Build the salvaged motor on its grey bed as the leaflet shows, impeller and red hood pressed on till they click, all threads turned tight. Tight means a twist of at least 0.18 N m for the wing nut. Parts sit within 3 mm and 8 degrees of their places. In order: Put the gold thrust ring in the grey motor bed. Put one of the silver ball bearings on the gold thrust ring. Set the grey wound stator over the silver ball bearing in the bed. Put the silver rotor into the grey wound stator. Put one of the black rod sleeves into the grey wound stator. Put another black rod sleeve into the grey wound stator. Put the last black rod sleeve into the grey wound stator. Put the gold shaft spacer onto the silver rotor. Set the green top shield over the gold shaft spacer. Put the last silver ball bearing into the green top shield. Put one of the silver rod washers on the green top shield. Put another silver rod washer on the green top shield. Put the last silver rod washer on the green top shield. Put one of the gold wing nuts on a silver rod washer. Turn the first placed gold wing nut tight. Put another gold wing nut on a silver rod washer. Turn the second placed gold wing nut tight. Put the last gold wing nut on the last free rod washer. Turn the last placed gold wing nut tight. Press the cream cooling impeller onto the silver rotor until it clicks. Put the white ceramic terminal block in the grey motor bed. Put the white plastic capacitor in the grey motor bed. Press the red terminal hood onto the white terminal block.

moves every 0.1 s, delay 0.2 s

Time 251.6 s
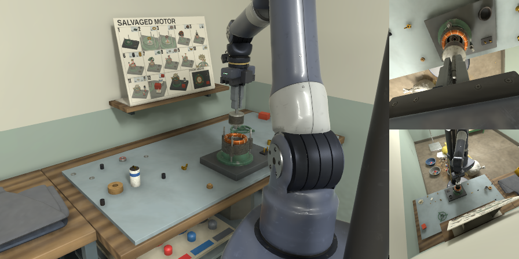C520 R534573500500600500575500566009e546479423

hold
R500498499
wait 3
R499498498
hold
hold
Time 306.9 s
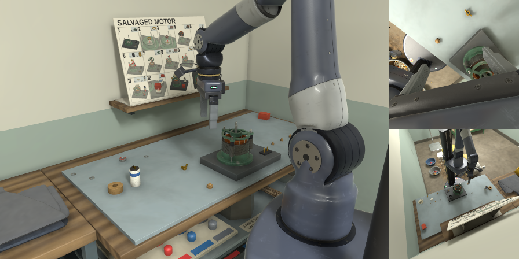C520 R508576475500600500480500598105e549475415

B504513500
hold
hold
hold
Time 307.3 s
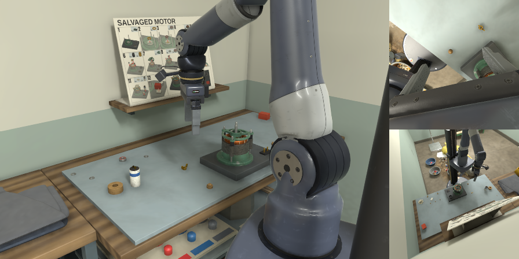C520 R498576466500600501480499598105e540475406

hold
R487506507500509501494
R474513514500518503485
R465520519500524504500
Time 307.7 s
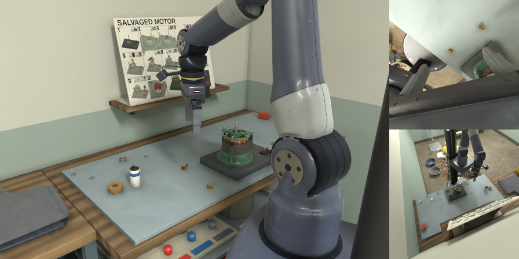C520 R499576467500600500480500598105e540475406

R462522521500526505488
R460524522501528505500
R459525523502528505492
R460525523502528505500
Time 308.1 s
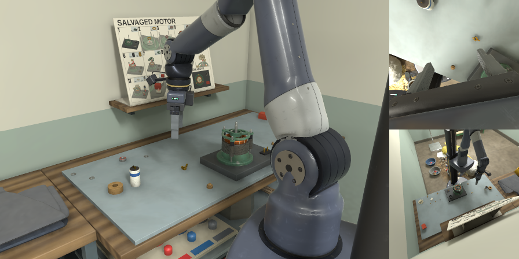C520 R485583474495600501513499599081e531480417

R461524523502528505491
R461524523503528505500
R460525524504528505491
R461525524504528504500
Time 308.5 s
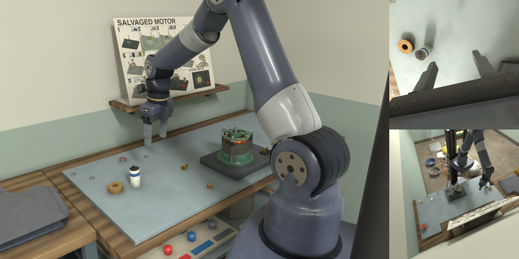C520 R467594485490599507553499585065e519489427

R462524525504528503491
R464524527505528503500
R467524529505528503495
R473520527505524502500
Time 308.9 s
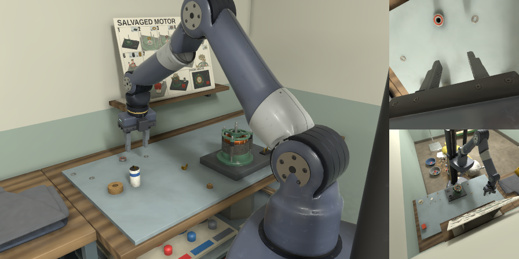C520 R450605495490598517583499555047e506502435

R480515522504518501500
R490507512503510501500
R498502504
hold
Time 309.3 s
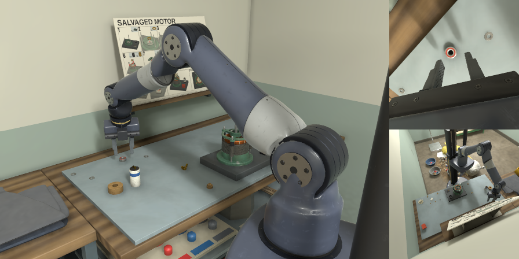C520 R438614507495597526597499523042e495518441

hold
R500509501
R499518503500500501460
R499514502500500500460
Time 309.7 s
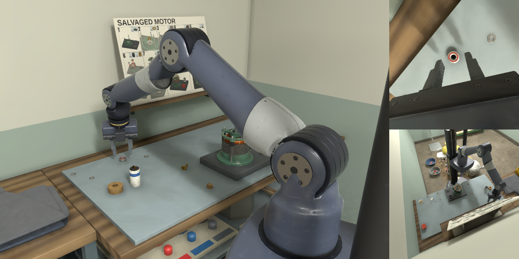C520 R437615508495596527598499520042e495519441

R500504501500500500460
R500499500501500500466
hold
R501499499
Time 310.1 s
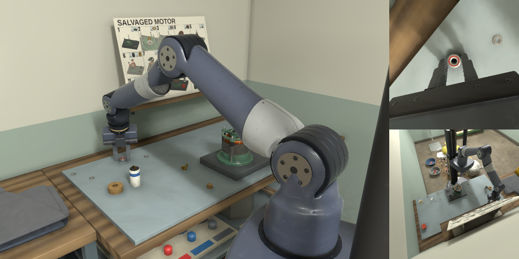C520 R436620509495596527598500520025e494523443

hold
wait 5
R501498499
hold
hold
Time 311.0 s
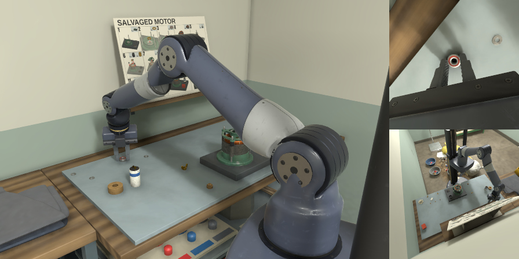C520 R437620509495596528598499520024e493523442

hold
R515490499
R530480498
R541475496
R546477495
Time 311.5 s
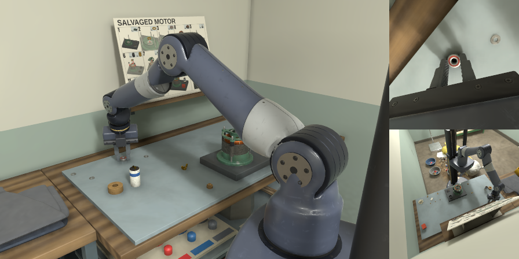C520 R439618508495596528598499520024e495520442

R550477496499500500500
R550477496
R550476495
R549477495
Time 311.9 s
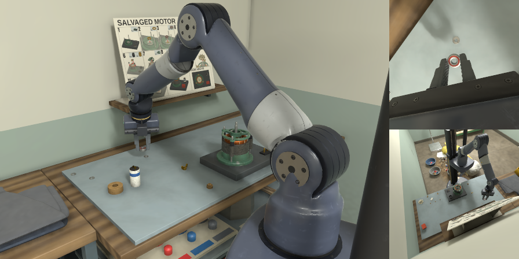C520 R458608507494596528598500520024e507504439

R550477495
R550477496
R550477496
R549477495
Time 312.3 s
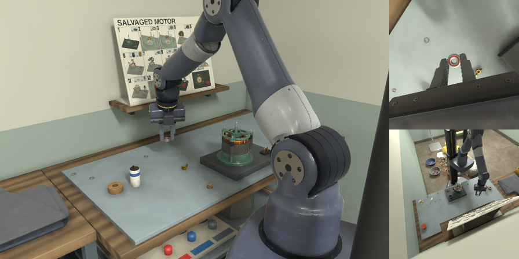C520 R479599505494596527598500520024e521492433

R549477495
R550477496
R550477496
R549477496
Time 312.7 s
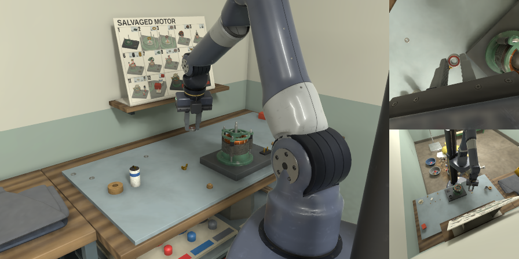C520 R501589503494596527598500520024e534483426

R549477495
R547479496
R539488497501500500500
R528497498
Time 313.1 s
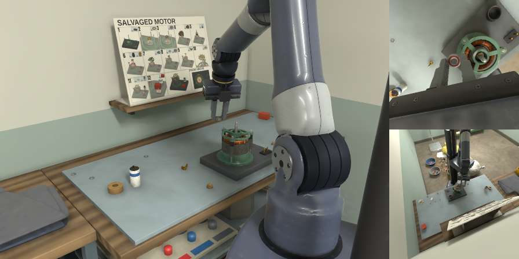C520 R522579501494596527598500520024e545477417

R515501498
hold
R500500500
hold
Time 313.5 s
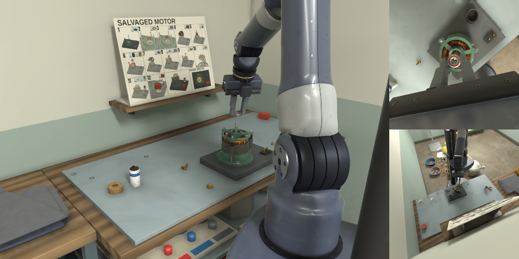C520 R535576500494596528598500520024e549476413

hold
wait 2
R499500500
hold
hold
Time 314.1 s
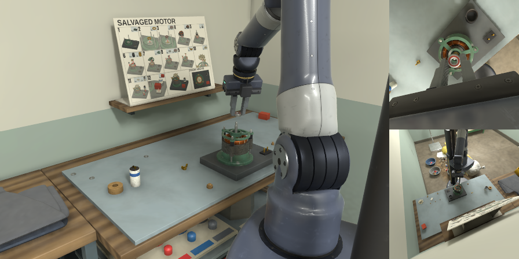C520 R535576500494596528598500520024e549476413

hold
R500506499
R500511498
R499512499
R499509499
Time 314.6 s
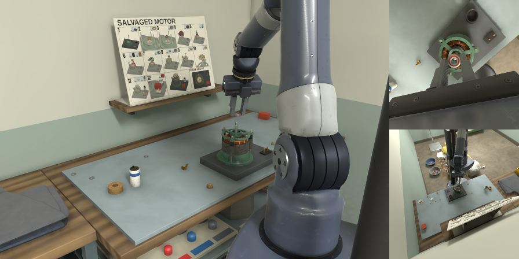C520 R535577500494596528598500520024e549476414

R500507499
R500506500
R500504500
hold
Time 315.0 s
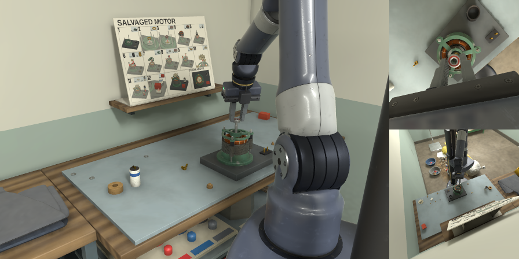C520 R534582499494596528598500520024e549477416

hold
R501506499
R501513500
R500515500
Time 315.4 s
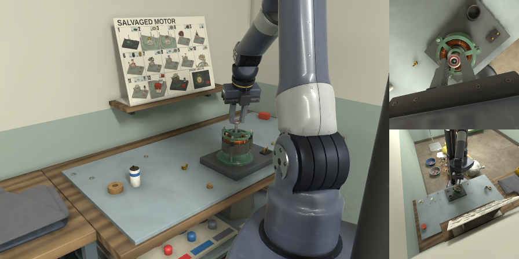C520 R534583499494596528598500520024e549477416

R500513500
R500510499
R500506499
R500503500
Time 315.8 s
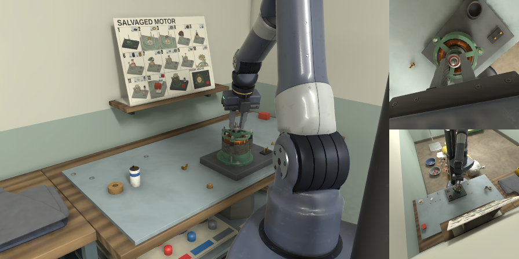C520 R534589499494596528598500520024e548478420

hold
hold
R500500499500500500510
hold
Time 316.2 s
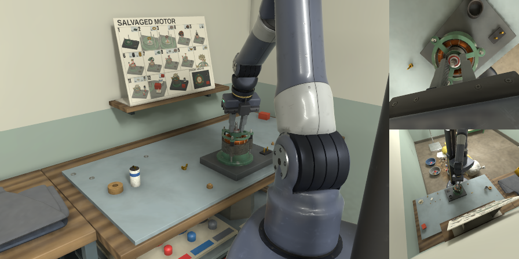C520 R534591500494596528598500520024e548479421

hold
hold
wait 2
R500488500
R500476500499500500500
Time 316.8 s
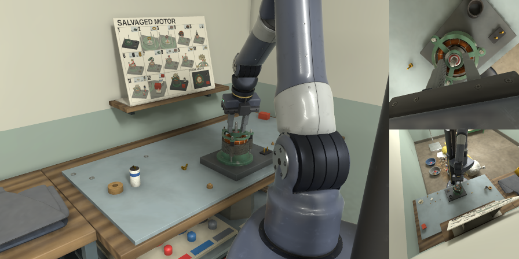C520 R534591499494596528598500520034e548479421

R501469498493500498500
R501470497486500497500
R500477496482500496500
R501487495482500496500
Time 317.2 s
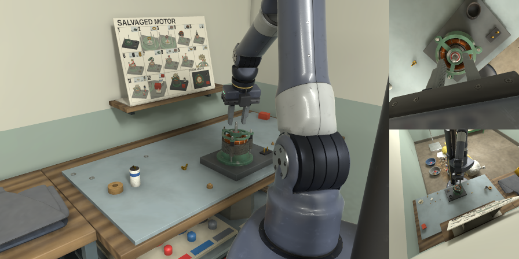C520 R535582499496597523598500520034e548477417

R501494497488500498500
R500498499
hold
hold
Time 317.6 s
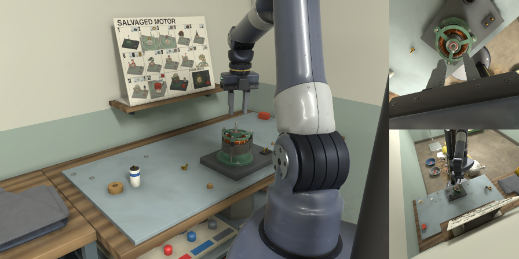C520 R535575498500600501598500520034e547479423

hold
B501497500
B502495500
B502496500
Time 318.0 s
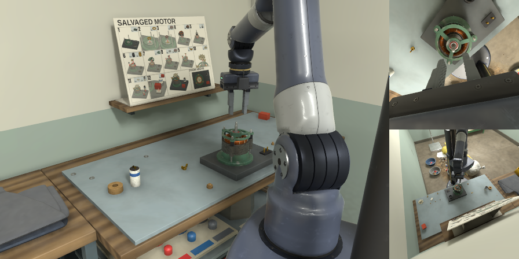C520 R535575498500600500598500520034e547480423

hold
hold
hold
hold
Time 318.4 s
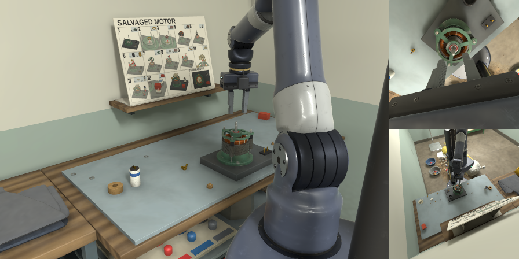C520 R535575499500600500598500520034e548480425

R483504496
R465508493
R455513491
R451516490
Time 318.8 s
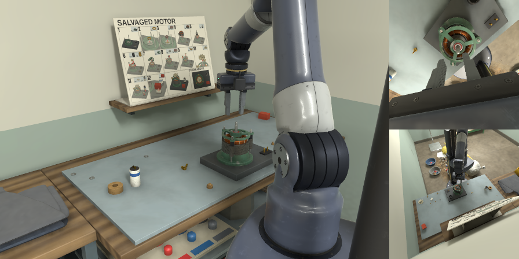C520 R530577498500600500598500520034e547480425

R449518489
R448518489
R449518490
R450517490
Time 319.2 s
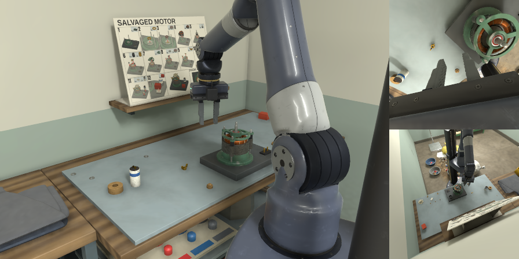C520 R509584494500600500598499520034e538482427

R449517490
R448518489500500500500
R449518490
R449518490
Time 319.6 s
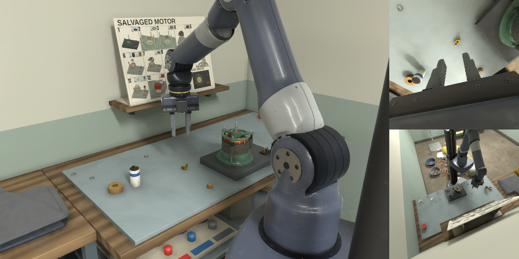C520 R486591490501600501598499520034e527487430

R449517490
R450517490
R450517489
R450517489
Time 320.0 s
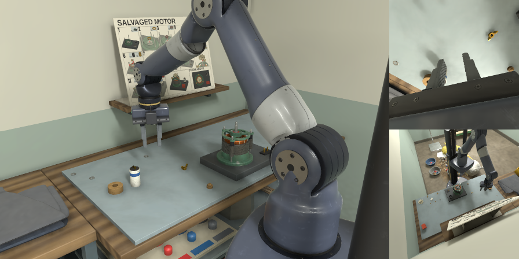C520 R463599486501600501598499520034e513495433

R450517490
R450518490
R450517490
R451517490
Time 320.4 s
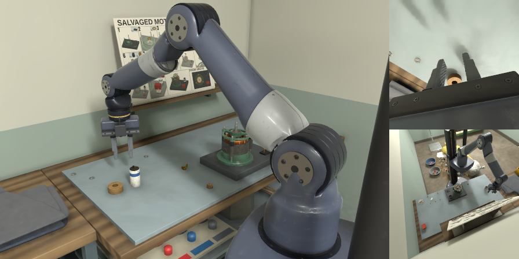C520 R441607481501600501598499520034e499506434

R460517492
R469516494
R483509497
hold
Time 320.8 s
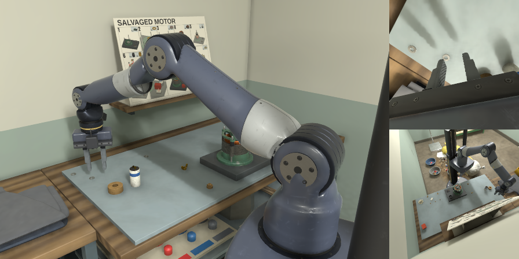C520 R421615478501600501598499520034e487521434

R501499500
hold
hold
hold
hold
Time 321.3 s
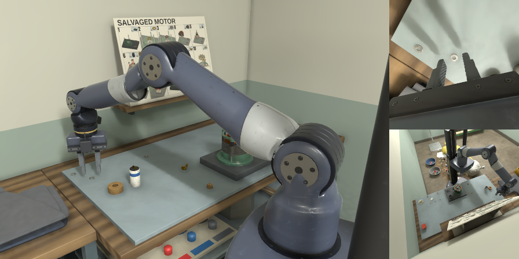C520 R419617477500600501598500520034e484526434

R502499500
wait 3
R500506498
R500513497
R501513498
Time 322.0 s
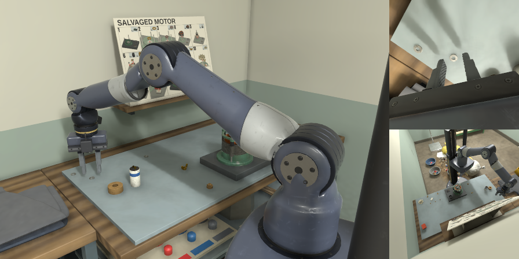C520 R419617477500600501598500520034e484526434

R501507499
R501502500
hold
hold
